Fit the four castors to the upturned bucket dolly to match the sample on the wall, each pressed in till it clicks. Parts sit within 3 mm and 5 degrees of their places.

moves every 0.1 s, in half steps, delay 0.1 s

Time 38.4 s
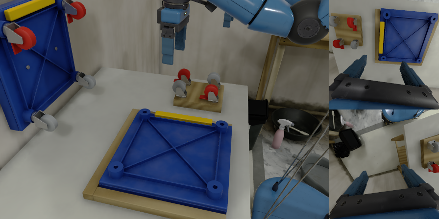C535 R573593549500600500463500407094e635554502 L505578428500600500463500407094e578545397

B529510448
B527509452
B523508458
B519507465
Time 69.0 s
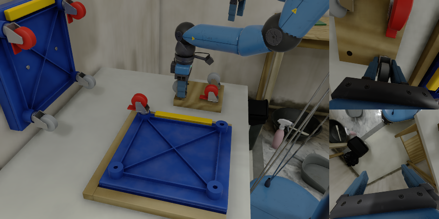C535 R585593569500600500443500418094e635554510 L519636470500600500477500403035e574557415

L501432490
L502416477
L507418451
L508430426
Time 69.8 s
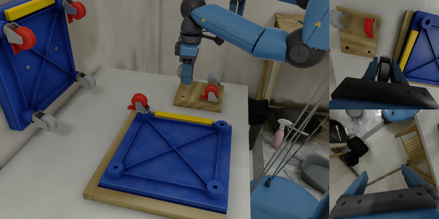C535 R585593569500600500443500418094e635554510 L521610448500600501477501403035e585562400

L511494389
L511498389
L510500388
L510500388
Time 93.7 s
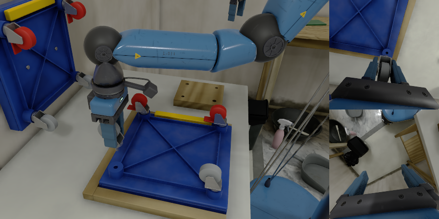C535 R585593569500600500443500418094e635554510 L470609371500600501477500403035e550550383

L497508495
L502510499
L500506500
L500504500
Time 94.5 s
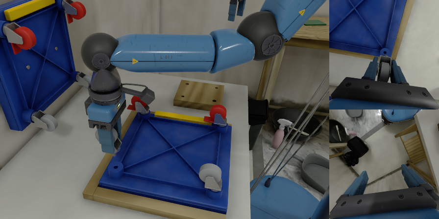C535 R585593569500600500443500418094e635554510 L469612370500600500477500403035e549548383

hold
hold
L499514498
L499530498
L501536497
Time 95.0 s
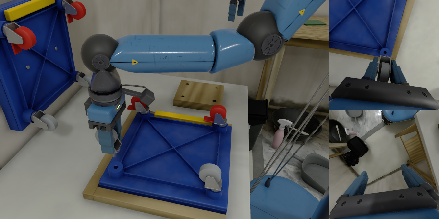C535 R585593569500600500443500418094e635554510 L469613370500600500477500403035e548548382

L500534500
L500526500
L502520499
L502522499
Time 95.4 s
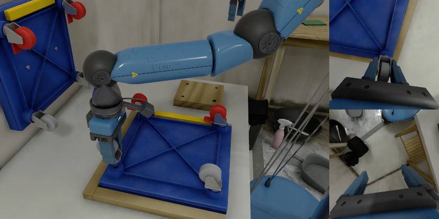C535 R585593569500600500443500418094e635554510 L469621370500600500477500403035e547547382

L501524502
L501526502
L502524499
L502518499
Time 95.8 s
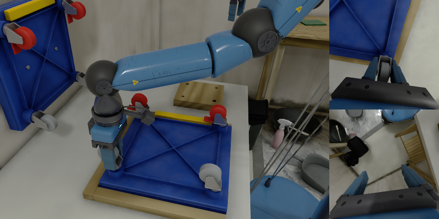C535 R585593569500600500443500418094e635554510 L469626370499600500477500403035e546546382

L503520501
L503522501
L504520500
L506512499
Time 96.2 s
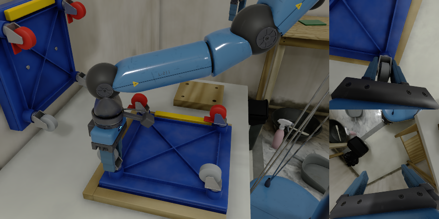C535 R586593569500600500443500418094e635554510 L469627370498600500477500403035e544545382

L504502500
L504496500
L503492501
L503490501
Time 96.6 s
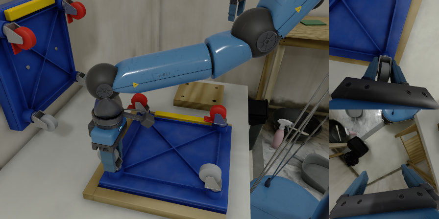C535 R585593569500600500443500418094e635555510 L469627370499600500477500403035e546547382

hold
hold
hold
L501492502500500500523
hold
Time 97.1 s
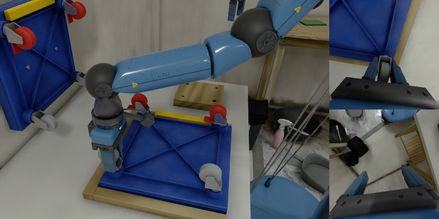C535 R585593569500600500443500418094e635554510 L469627369500600500477500403035e546546382

hold
hold
hold
L499500498
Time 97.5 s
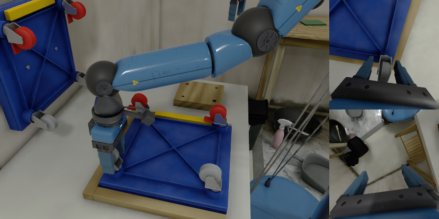C535 R586593569500600500443500418094e635554510 L469626370500600500477500403058e546546382

L499492498
L500476500
L503456501
L502438499
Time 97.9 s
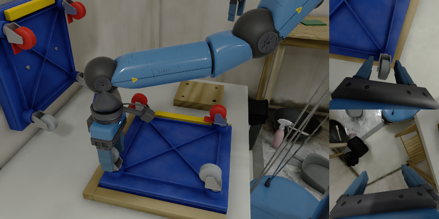C535 R585593569500600500443500418094e635554510 L469622370500600500477500403058e546547382

L502428499
L500424500
L500432500
L500450500
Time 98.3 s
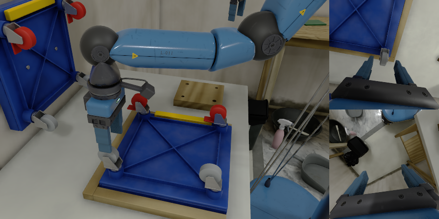C535 R586593569500600500443500418094e635554510 L469606370499600500477500403058e549548382

L500470500
hold
hold
hold
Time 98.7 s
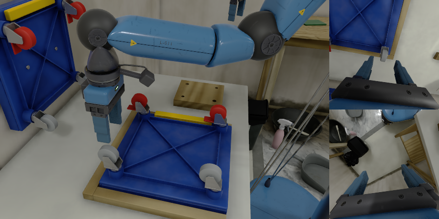C535 R585593569500600500443500418094e635554510 L469601370500600500477500403058e548548382

hold
L500498500
hold
hold
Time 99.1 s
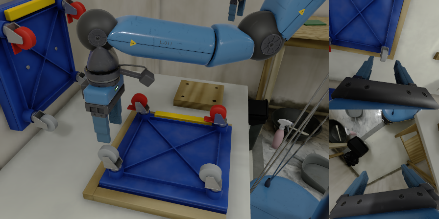C535 R585593569500600500443500418094e635554510 L469601370500600500477500403058e548548382

hold
hold
hold
hold
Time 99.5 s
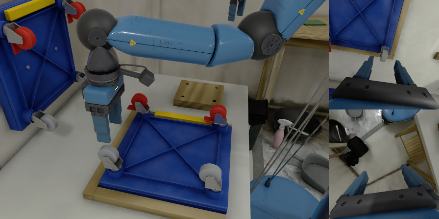C535 R585593569500600500443500418094e635554510 L469601370500600500477500403058e548548382

done
